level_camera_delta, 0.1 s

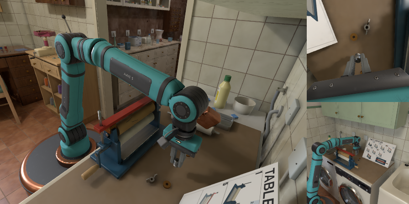R 109 433 372, -1 100 0, -82 0 58, 17. Base. Camera 510, 3 49 87, 100 -7 0

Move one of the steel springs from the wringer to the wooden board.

R503541500500500499483 B500500500
